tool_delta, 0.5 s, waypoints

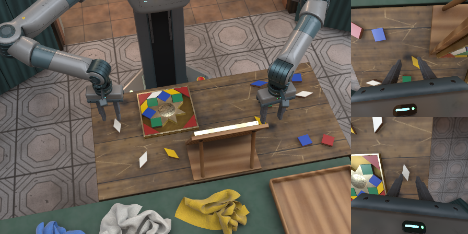R -318 1411 1041, 0 100 0, -100 0 1, 45. L 288 1413 1014, 0 100 0, -96 0 -28, 57. Base. Camera 1471, -4 81 59, 100 5 0

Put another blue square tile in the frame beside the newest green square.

R507484521500500504500 L591411515500500498500 B500500500
